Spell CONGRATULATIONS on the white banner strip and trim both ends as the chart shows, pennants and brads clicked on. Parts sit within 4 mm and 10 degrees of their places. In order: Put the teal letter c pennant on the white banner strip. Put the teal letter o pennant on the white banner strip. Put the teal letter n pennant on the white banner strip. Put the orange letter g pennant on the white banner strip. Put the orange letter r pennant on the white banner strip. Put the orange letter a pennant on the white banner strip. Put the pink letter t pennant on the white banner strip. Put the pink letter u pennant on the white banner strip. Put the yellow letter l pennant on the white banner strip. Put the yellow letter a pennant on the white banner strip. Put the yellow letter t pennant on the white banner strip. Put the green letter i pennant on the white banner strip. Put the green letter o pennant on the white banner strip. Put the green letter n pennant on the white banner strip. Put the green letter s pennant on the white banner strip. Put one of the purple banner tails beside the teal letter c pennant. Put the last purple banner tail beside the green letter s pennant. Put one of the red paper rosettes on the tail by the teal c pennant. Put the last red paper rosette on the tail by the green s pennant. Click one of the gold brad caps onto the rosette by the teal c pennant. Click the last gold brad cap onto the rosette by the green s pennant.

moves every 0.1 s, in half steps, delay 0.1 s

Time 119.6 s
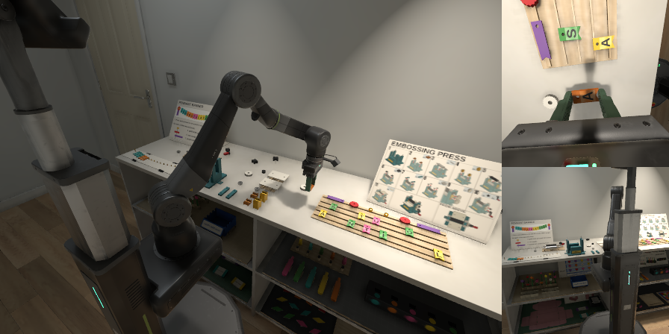C529 R564640464500600500446500416045e490532437

R397474543
R397474543
R397476543
R397476543
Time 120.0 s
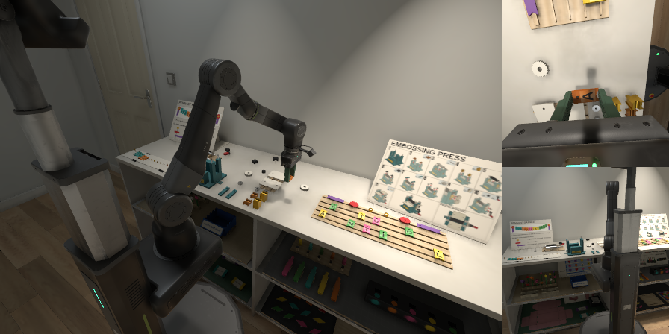C529 R542635474501600500446500416045e474523437

R397474543
R397474543
R399476543
R399476543
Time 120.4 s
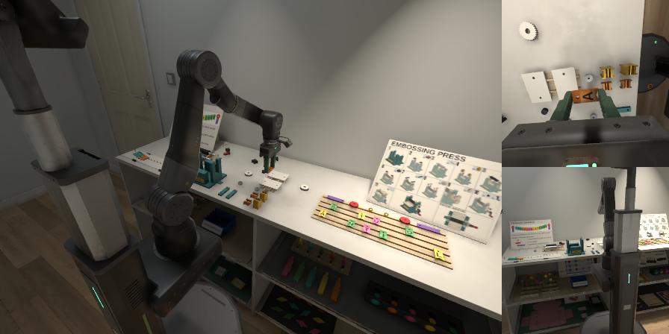C529 R519630483501600500446500416045e460518436

R399474543
R398476541
R397476543
R399478543
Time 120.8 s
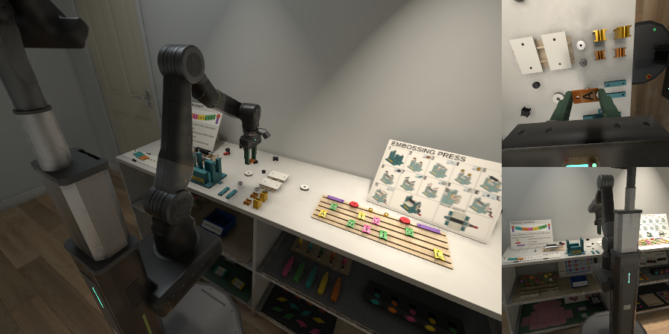C529 R497625493501600500446500416045e449515433

R399480543
R397482543
R397486545
R397488545
